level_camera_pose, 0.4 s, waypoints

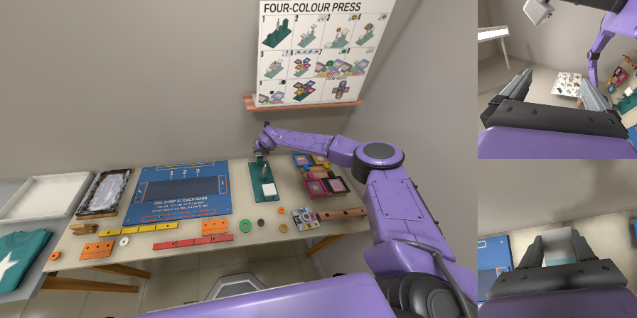R 113 602 586, -6 87 49, 99 0 12, 55. L -274 106 48, 94 -20 28, 20 98 3, 94. Base. Head -8 49. Camera 1540, 0 75 66, 100 0 0
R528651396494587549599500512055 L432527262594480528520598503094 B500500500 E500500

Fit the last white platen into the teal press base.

R528651396494587549599500512045
